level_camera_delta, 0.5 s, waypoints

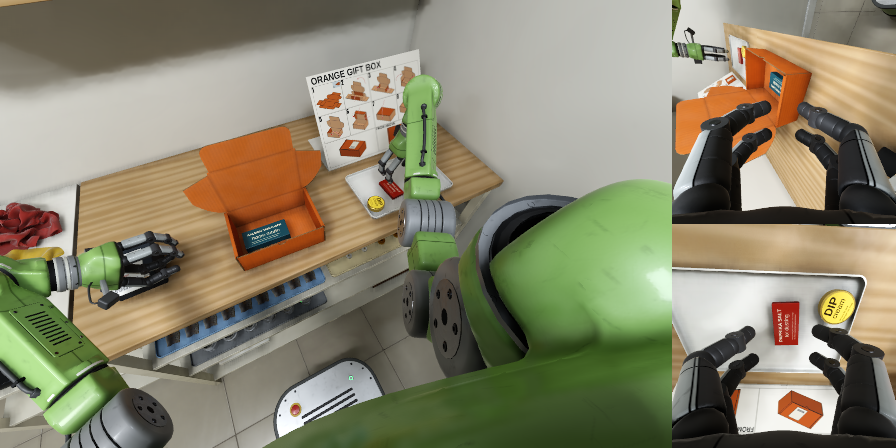R 192 590 594, -3 100 4, -87 0 -50, 63, tips 18 -39 147, 18 39 147, -18 39 146, -18 -40 146. L -359 522 265, 64 59 50, -46 81 -36, 28, tips 18 22 147, 18 -22 146, -18 -22 147, -18 22 147. Base. Head -26 56. Camera 1563, 0 83 56, 100 0 0

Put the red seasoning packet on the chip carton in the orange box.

R498574503500500500501t500499500i500500500m500500500r500500500 L500500501500500500501t500500500i500500501m500500500r500500501 B500500500
